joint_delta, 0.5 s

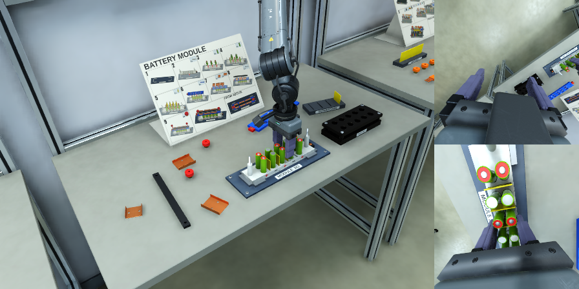R joints 22 61 -64 81 -47 -20 -47, 323 -449 59, 0 1 -100, -62 -78 0, 43. L joints 115 -8 -125 114 -46 9 -152, 319 -39 348, 0 0 -100, 0 -100 0, 94. Torso joints 710. Base. Camera 1215 -317 747, -75 -30 -59, -31 95 -8

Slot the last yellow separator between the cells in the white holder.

R501507502513494497507513 B500500500
